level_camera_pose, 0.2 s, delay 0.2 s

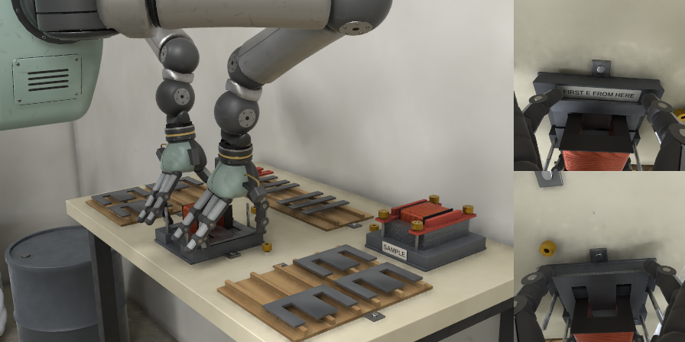R -58 430 1131, -7 99 13, -83 1 -56, 102, tips 0 -63 146, 23 102 130, 0 57 147, -23 103 129. L -147 431 1263, 8 99 -11, 83 -1 56, 90, tips 0 58 146, 23 -98 133, 0 -50 148, -23 -101 131. Base. Camera 470, -1 27 96, 100 3 0
R486608533493599513417501444102t500500500i500500500m500500500r500500500 L463608566508599489583499556090t500500500i500500500m500500500r500500500 B500500500

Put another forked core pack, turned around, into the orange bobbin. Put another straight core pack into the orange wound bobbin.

R485608533492599513417501444094t500504499m500500499 L463608566508599489583499556100t500500499i500495495m500490499r500498498
